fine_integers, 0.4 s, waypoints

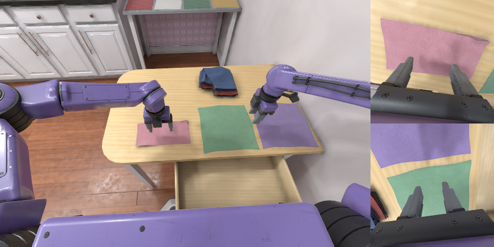R 475 -321 895, -1 1 -100, -100 1 1, 41. L 458 83 863, 0 0 -100, 0 -100 0, 76. Base. Head -3 58. Camera 119 -4 1432, 53 -3 -85, -5 -100 0
47499,-32108,89474,22105,-22309,-134,4143,45793,8333,86280,31412,64,16,7640,0,0,0,-540,10116

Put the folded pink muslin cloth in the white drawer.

47516,-32098,89470,22106,-22309,-132,4143,46031,8291,81271,31408,61,43,7640,1,0,0,-537,10112
